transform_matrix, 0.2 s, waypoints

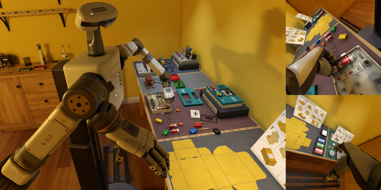R 325 -504 490, 0 0 -100, 100 0 0, 96, tips 15 -12 123, 21 106 124, 4 106 125, -13 107 122, -28 104 102. L 336 492 46, 1 0 -100, -30 95 -1, 2, tips 15 -38 124, 23 -57 125, 6 -54 121, -10 -41 62, -21 -40 56. Base. Camera 408 -871 891, -16 86 -48, 99 16 -5
right matrix: 0.000 1.000 0.002 0.325 1.000 0.000 0.002 -0.504 0.002 0.002 -1.000 0.490; gripper: 0.096; thumb: 0.015 -0.012 0.123; index: 0.021 0.106 0.124; middle: 0.004 0.106 0.125; ring: -0.013 0.107 0.122; little: -0.028 0.104 0.102
left matrix: -0.954 -0.299 0.009 0.336 -0.299 0.954 -0.003 0.492 -0.008 -0.006 -1.000 0.046; gripper: 0.002; thumb: 0.015 -0.038 0.124; index: 0.023 -0.057 0.125; middle: 0.006 -0.054 0.121; ring: -0.010 -0.041 0.062; little: -0.021 -0.040 0.056
base: 0.000 0.000 0.000

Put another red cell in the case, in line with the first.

right matrix: 0.000 1.000 0.001 0.326 1.000 0.000 0.000 -0.502 0.000 0.001 -1.000 0.491
left matrix: -0.956 -0.295 0.003 0.335 -0.295 0.956 0.001 0.494 -0.003 0.000 -1.000 0.049; gripper: 0.000; thumb: 0.016 -0.044 0.122; index: 0.023 -0.054 0.124; middle: 0.006 -0.056 0.124
